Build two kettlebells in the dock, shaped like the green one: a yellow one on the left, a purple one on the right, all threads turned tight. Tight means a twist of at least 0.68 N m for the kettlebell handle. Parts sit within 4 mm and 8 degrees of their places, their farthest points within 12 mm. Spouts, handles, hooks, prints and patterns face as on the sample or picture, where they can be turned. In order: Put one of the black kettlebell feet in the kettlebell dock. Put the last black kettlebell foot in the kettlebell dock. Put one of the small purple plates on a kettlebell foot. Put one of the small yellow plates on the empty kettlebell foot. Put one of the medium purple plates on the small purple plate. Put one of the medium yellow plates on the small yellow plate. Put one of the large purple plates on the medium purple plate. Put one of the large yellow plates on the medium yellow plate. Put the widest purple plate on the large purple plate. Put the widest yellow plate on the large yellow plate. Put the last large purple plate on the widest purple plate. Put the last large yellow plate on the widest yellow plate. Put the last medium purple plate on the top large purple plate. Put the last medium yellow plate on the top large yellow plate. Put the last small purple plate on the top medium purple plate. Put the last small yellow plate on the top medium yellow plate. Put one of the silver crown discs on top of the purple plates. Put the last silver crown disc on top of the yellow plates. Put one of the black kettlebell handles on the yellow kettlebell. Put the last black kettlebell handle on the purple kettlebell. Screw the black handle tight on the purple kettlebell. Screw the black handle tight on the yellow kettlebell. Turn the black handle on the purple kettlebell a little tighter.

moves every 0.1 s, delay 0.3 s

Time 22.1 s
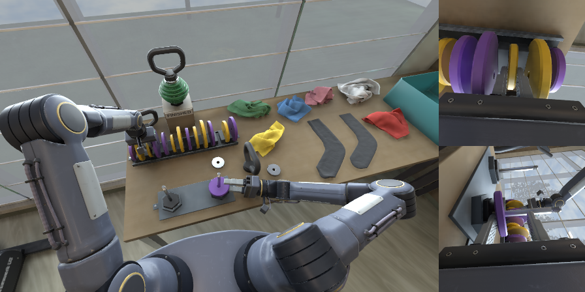C553 R506672330401502510498400500051e622622297 L419671377494597523403500475014e424559306

R520451503501500487500 L509447463501500497500
R508452511502499482500 L512452461502500492500
R490463522503498477500 L516461458504501484500
R474478532505498474500 L518474460505501477500
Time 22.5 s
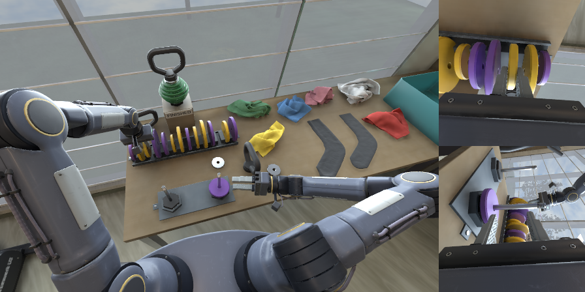C553 R515660330402516510484401501050e622595292 L422655367495597524403501475014e423545290

R465492535506498474500e449454534 L516487467505501474500
R462499537506498474500e446465536 L516494472506501472500
R464502534506498477500e443472533 L514497476506501474500
R466502532506498478500e438472528 L513497477506500476500
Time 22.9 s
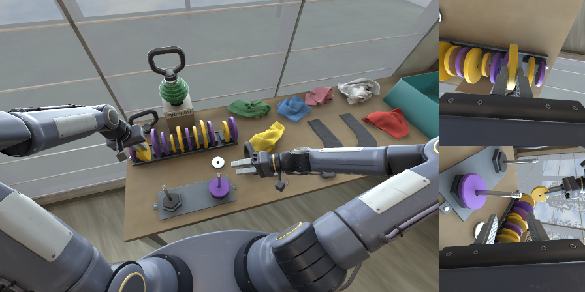C553 R510648340412547509453412496050e604566300 L429641351519594529406526477014e413539271

R466502531505498479500e433474524 L513496477506501476500
R466501532505498478500e431478520 L513496478506501476500
R466501531505498478500e431485517 L513496478506501476500
R465501534506498477500e429493515 L514496476506501474500
